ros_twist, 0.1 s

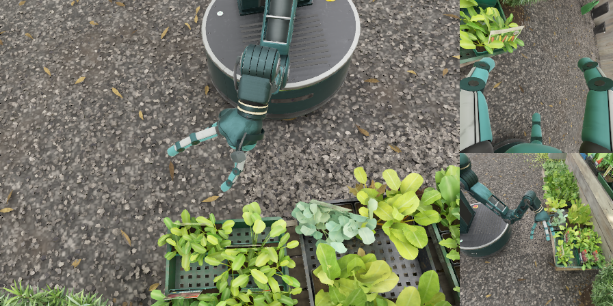R 544 -277 441, 14 -75 -64, -80 -47 38, 148, tips 0 -84 153, 73 42 153, -73 42 153. Camera 875 -201 1143, -42 -2 -91, 12 99 -8

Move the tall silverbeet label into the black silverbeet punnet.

twist: {linear: {x: 0.081, y: -0.041, z: 0.018}, angular: {x: 0.12, y: 0.01, z: -0.09}}
gripper: {position: 0.135}
thumb: {thumb_x: 0.000, thumb_y: 0.060, thumb_z: 0.000}
index: {index_x: -0.050, index_y: -0.030, index_z: 0.000}
middle: {middle_x: 0.050, middle_y: -0.030, middle_z: 0.000}
